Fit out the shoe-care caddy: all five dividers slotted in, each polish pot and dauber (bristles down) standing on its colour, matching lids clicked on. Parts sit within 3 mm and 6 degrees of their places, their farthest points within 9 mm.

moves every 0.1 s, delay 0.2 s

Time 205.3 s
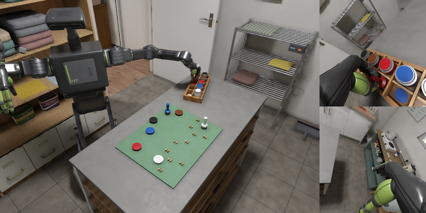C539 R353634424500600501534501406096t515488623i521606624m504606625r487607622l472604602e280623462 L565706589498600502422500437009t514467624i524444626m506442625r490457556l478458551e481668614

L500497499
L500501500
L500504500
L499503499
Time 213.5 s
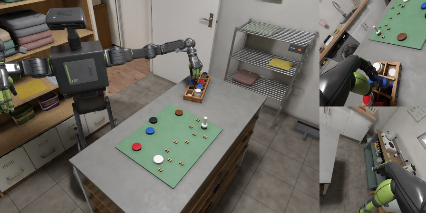C539 R353634424500600501534501406096t515488623i521606624m504606625r487607622l472604602e280623462 L559694574500600499464501593010t515466624i524440625m506442625r490457556l478458551e483667613

L499502499501500499500
hold
hold
hold
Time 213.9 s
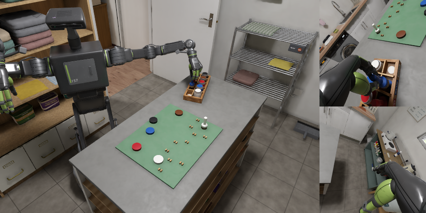C539 R353634424500600501534501406096t515488623i521606624m504606625r487607622l472604602e280623462 L559696575501600500464501593010t515466624i524440625m506442625r490457556l478458551e483667613

hold
hold
Lt502489496i498508497
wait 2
L499500500498500499500
L498504501496500498500
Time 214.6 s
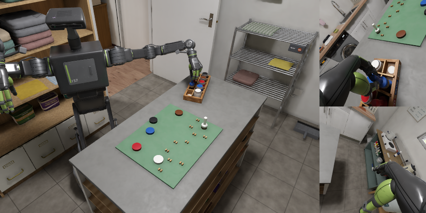C539 R353634424500600501534501406096t515488623i521606624m504606625r487607622l472604602e280623462 L559696575501600500464500593010t516466624i524441625m506443625r490457556l478458551e483667613

L498511501
L499516500
L500516499
L499514499
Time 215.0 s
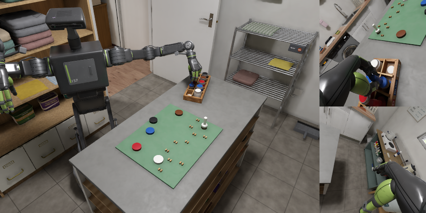C539 R353634424500600501534501406096t515488623i521606624m504606625r487607622l472604602e280623462 L559699576502600496464504593010t516467624i524441625m506443625r490457556l478458551e481670614

L499511499
L499507499499500499500
L499504499
hold
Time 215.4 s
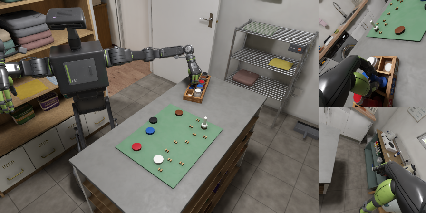C539 R353634424500600501534501406096t515488623i521606624m504606625r487607622l472604602e280623462 L559706575503600496464505593010t516467624i524441625m506443625r490457556l478458551e480672613

hold
hold
L500496500
L500494500
L501495500
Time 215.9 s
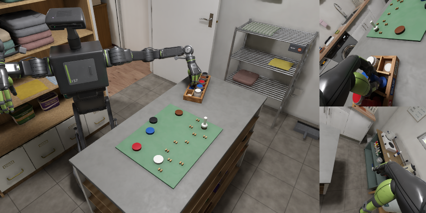C539 R353634424500600501534501406096t515488623i521606624m504606625r487607622l472604602e280623462 L559706575503600495464506593010t516466624i524441625m506443625r490457556l478458551e480673613

hold
L500501500
L500504500
L499503499
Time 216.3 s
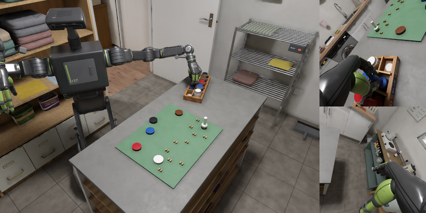C539 R353634424500600501534501406096t515488623i521606624m504606625r487607622l472604602e280623462 L560705576503600495464505593010t516467624i524441625m506443625r490457556l478458551e480672613

L499501499
hold
hold
L500499499
hold
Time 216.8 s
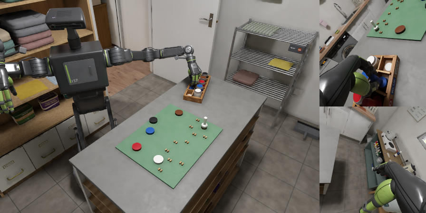C539 R353634424500600501534501406096t515488623i521606624m504606625r487607622l472604602e280623462 L560706576503600495464506593009t516466624i524441625m506443625r490457556l478458551e480673613

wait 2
Lt500493498i499504499m500503499
L499500500t500499500i500501500m500501500
Lt500502500i500498500m500498500
Lt500504500i500496500m500496500
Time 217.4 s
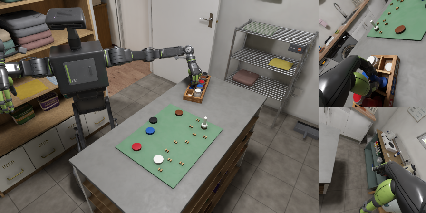C539 R353634424500600501534501406096t515488623i521606624m504606625r487607622l472604602e280623462 L560706576503600495464505593010t516467624i524441625m506443625r490457556l478458551e480673613

Lt500508500i500492500m500489500r500501501l500501501
Lt500513500i500487500m500483500r500501502
Lt500509500i500490500m500488500r500502506l501502505
Lr500501504l501501504
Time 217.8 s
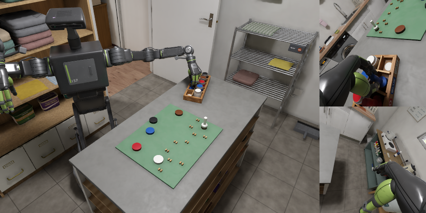C539 R353634424500600501534501406096t515488623i521606624m504606625r487607622l472604602e280623462 L560707576503600495464505593018t516471624i524436625m506438625r490457556l478458551e480673613

Lt499501500r500501507l501502504
Ll501502503
Lr500501505l501501503
Lr500500502l500500502
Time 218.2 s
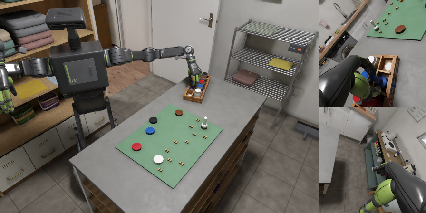C539 R353634424500600501534501406096t515488623i521606624m504606625r487607622l472604602e280623462 L560707576503600495464505593038t516480624i524427625m506427625r490459561l479461556e480673613

L499498499r500500501
L499497499l500499501
L499495499
L500489499
